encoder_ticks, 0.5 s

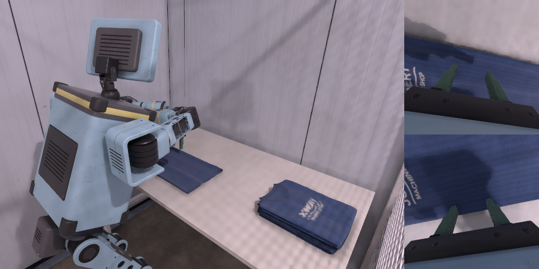R joints 115 -13 -109 84 94 -72 95, 369 142 866, 0 -1 -100, 2 -100 1, 61. L joints 103 25 -92 77 83 -83 52, 573 148 864, 0 0 -100, 1 -100 0, 60. Torso joints 437. Base. Camera -365 -880 1560, 69 60 -41, 67 -74 2
3356,1896,810,3006,3116,1231,3131,61,3223,2338,1006,2922,2987,1109,2643,60,437,0,0,2048

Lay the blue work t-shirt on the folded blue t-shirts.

3340,1892,800,2996,3103,1242,3136,61,3211,2333,1003,2912,2978,1121,2640,60,437,0,0,2048
